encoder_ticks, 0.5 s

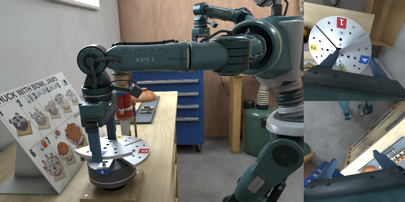R joints 115 34 -91 104 -66 98 -108, 402 -108 283, 0 0 -100, 0 100 0, 110. L joints 82 103 -81 64 92 -92 -12, 218 737 142, 0 -2 -100, -45 89 -2, 88. Torso joints 415. Base. Camera -229 1108 403, 60 -75 -26, -79 -61 -6
3358,2432,1017,3235,1293,3158,822,110,2978,3225,1127,2775,3097,998,1906,88,415,0,0,2048

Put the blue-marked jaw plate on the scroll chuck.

3358,2433,1017,3236,1294,3158,822,110,2970,3210,1103,2741,3109,1030,1927,78,415,0,0,2048
